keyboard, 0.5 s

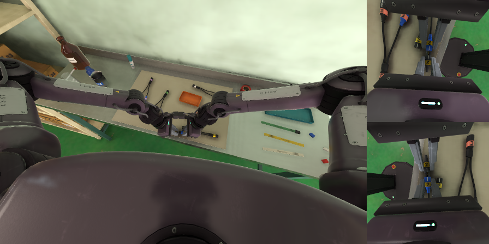R 6 608 248, -44 90 1, 2 -1 100, 16. L -42 608 249, 45 89 -1, -2 0 -100, 15. Base. Camera 628, 0 89 45, 100 0 0

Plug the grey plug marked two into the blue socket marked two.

R> x16 L> d7 x15
